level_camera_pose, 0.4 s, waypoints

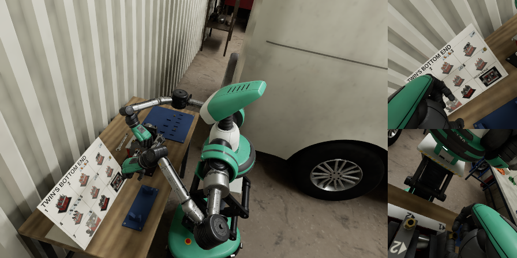R -138 935 945, 0 100 0, 88 0 -47, 8, tips 18 31 106, 18 63 108, 6 43 74, -10 40 66, -21 39 60. L -140 830 645, 0 100 -1, 97 0 -24, 22, tips 15 -21 124, 15 -72 125, 6 -43 74, -10 -40 66, -21 -39 60. Base. Camera 1112, 9 63 77, 99 -14 0
R466734486500600500588500453008t500500500i500500500m500500500r500500500l500500500 L465708411500600499597500476022t500500500i500500500m500500500r500500500l500500500 B500500500

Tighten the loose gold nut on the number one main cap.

R465734486500600500586500449000t500505500i500495500m500500499r500499499 Lm500500499
